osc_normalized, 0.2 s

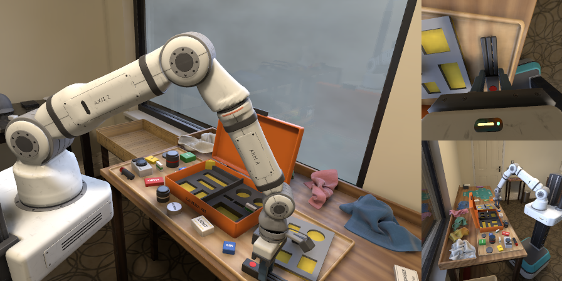R 203 -547 34, 0 0 -100, -97 23 0, 30. Camera -399 -601 645, 86 33 -39, 37 -93 5

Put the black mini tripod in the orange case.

[0.003, -0.001, -0.001, 0.000, 0.000, 0.000, 1.00]
